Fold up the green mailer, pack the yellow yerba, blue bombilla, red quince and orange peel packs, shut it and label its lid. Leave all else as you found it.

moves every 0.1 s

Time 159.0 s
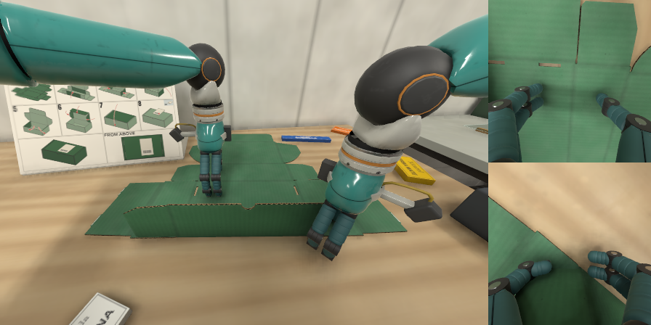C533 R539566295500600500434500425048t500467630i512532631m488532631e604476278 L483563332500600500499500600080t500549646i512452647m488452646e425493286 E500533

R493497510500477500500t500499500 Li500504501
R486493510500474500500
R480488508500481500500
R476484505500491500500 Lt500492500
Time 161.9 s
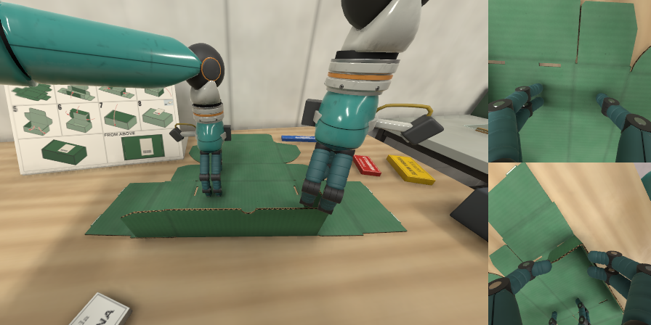C533 R531544300500600500449500414047t500467630i512532631m488531630e599464282 L483563332501600500499500600080t500549646i512452647m488452647e425493286 E500533

R509496518499522500500t500500499m500501500 Lt500492500m500506500
R510500522499522500500m500501500
R510501523500522500500
R510500522500522500500
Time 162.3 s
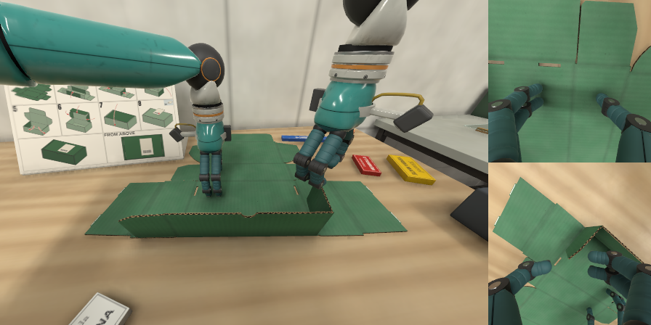C533 R536544309500600500423500436047t500467629i512532631m488532630e601463281 L483563332501600500499500600080t500549646i512452646m488452646e425493286 E500533

R510501523499522500500
R510506527498522504500
R510511531498522508500 Lm500507501
R512513532498522509500e505511497 Li500506502
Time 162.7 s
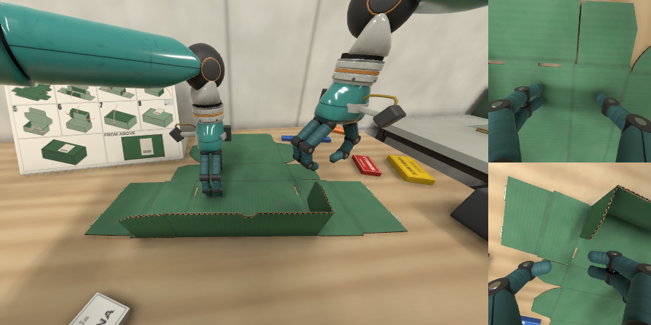C533 R540546320492600498407492465047t500467629i512532631m488532630e602466280 L483563332501600500499500600080t500549646i512452646m488452646e425493286 E500533

R511512532497522510500e503511498
R511513533497523510500e502513498 Lm500507502
R511514532497521509500
R507516528499513505500
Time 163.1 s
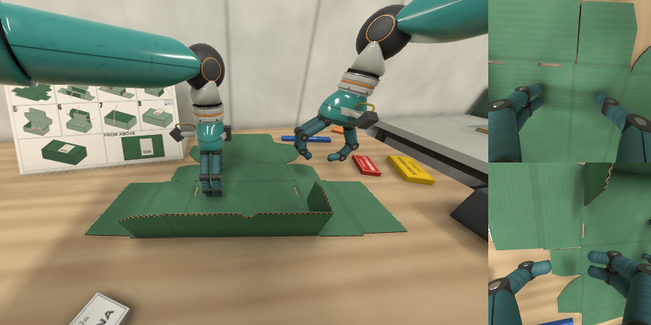C533 R545552334478598498403478497047t500467629i512532631m488532630e602472280 L483563332500600500499500600080t500549646i512452647m488452647e425493286 E500533

R502518525500505502500
R499520524
R500520522
R500523514
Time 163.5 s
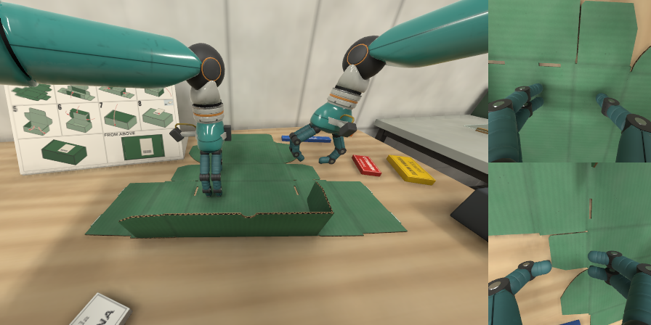C533 R545560343477597499403477498047t500467629i512532631m488532630e595479283 L483563332501600500499500600080t500549645i512452647m488452647e426493286 E500533

R500524505 Li500506501m500506501
R500517501
hold
Lt500493500
hold
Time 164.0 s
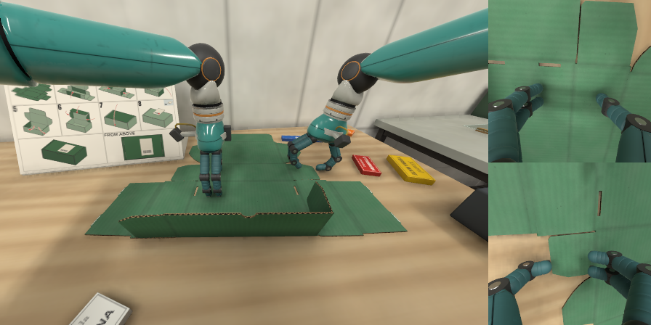C533 R545565343477597499403477498047t500467629i512532631m488532630e593483283 L483563332501600500499500600080t500549645i512452647m488452647e425493286 E500533

R501501502 Lm500506500
R501502502
R501503502501500500500
R500504501
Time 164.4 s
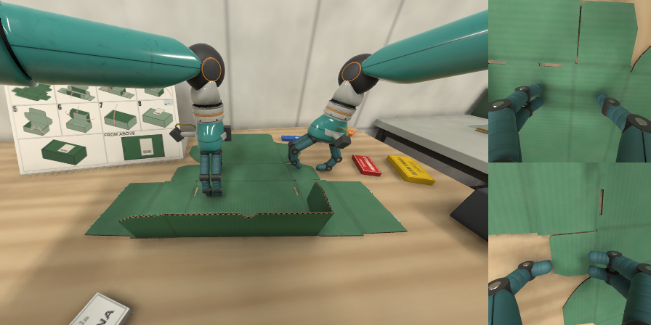C533 R545566343477597500403477498047t500467629i512532631m488532630e593483283 L483563332500600500499500600080t500549645i512452647m488452646e426493286 E500533

R500504501 Li500506501
R500505501
R500505501
R500505502
